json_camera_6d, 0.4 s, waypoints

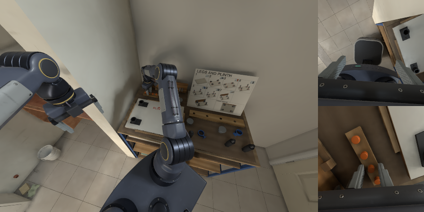R -89 -122 954, 0 61 79, -55 66 -51, 30. L -284 52 415, 0 61 79, 69 -57 45, 110. Base. Head -46 52. Camera 726, 0 -61 -79
{"right": {"position": [-0.089, -0.122, 0.954], "rotation": [0.832, 0.438, -0.339, -0.554, 0.656, -0.512], "gripper": 0.030}, "left": {"position": [-0.284, 0.052, 0.415], "rotation": [-0.725, -0.543, 0.423, 0.689, -0.572, 0.446], "gripper": 0.110}, "base": [0.000, 0.000, 0.000], "head": [-0.811, 0.909]}

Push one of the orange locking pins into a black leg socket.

{"right": {"position": [-0.089, -0.123, 0.954], "rotation": [0.832, 0.439, -0.338, -0.554, 0.657, -0.512], "gripper": 0.000}, "left": {"position": [-0.285, 0.053, 0.415], "rotation": [-0.725, -0.544, 0.422, 0.689, -0.572, 0.445], "gripper": 0.110}, "base": [0.000, 0.000, 0.002], "head": [-0.810, 0.908]}
